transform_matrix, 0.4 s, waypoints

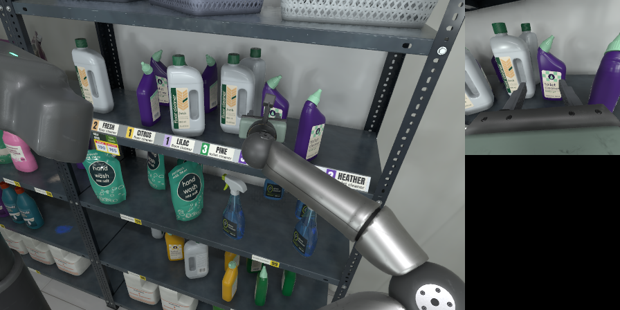R 575 53 903, 98 20 -10, 19 -98 -1, 62. Base. Camera -143 -95 1240, 80 26 -54, 33 -94 3
matrix: 0.104 0.195 0.975 0.575 0.006 -0.981 0.195 0.053 0.995 -0.015 -0.103 0.903; gripper: 0.062
base: 0.000 0.000 0.000

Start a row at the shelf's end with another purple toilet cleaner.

matrix: 0.260 0.435 0.862 0.550 -0.182 -0.855 0.487 -0.045 0.948 -0.283 -0.143 0.935
